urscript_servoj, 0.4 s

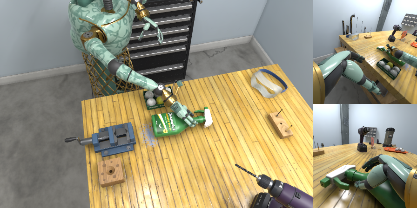R joints 97 26 56 46 43 25 -49, 675 -245 40, 66 32 -68, 63 -73 26, 42, tips 13 12 105, 18 66 105, 3 66 105. L joints 144 27 83 141 76 66 -8, 317 -32 169, 25 -75 -61, -91 -40 11, 81, tips 13 10 103, 18 -89 104, 3 -89 105. Torso joints 632. Camera 809 -797 936, -29 49 -82, 86 52 1
servoj([1.6892, 0.4466, 0.9701, 0.8043, 0.7498, 0.4340, -0.8554]) # right
rq_move(123) # right
set_thumb([0.013, 0.012, 0.105]) # right
set_index([0.018, 0.066, 0.105]) # right
set_middle([0.003, 0.066, 0.105]) # right
servoj([2.5154, 0.4792, 1.4506, 2.4648, 1.3221, 1.1572, -0.1460]) # left
rq_move(0) # left
set_thumb([0.013, 0.010, 0.103]) # left
set_index([0.018, -0.089, 0.104]) # left
set_middle([0.003, -0.089, 0.105]) # left
set_torso([0.632])

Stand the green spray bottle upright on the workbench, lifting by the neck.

servoj([1.6013, 0.3562, 0.9590, 0.6097, 0.8280, 0.3544, -0.9129]) # right
set_thumb([0.013, 0.012, 0.104]) # right
set_index([0.018, 0.067, 0.105]) # right
servoj([2.5157, 0.4785, 1.4512, 2.4654, 1.3222, 1.1573, -0.1451]) # left
